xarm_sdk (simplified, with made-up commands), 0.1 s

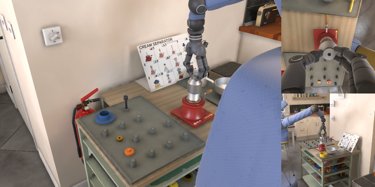R 708 -183 245, -9 -1 -100, -98 -20 9, 28, tips 0 -25 176, 15 25 177, -15 26 178. Base. Camera -289 521 849, 80 -33 -51, -39 -92 -3
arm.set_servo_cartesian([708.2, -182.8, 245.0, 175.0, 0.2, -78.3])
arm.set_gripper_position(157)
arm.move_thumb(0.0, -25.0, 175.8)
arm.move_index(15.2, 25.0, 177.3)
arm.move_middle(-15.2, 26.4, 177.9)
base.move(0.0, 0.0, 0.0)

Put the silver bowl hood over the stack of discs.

arm.set_servo_cartesian([707.8, -183.2, 221.7, 175.2, 0.3, -78.3])
arm.set_gripper_position(76)
arm.move_thumb(0.0, 1.9, 164.0)
arm.move_index(15.2, 3.6, 169.5)
arm.move_middle(-15.2, 2.5, 169.8)
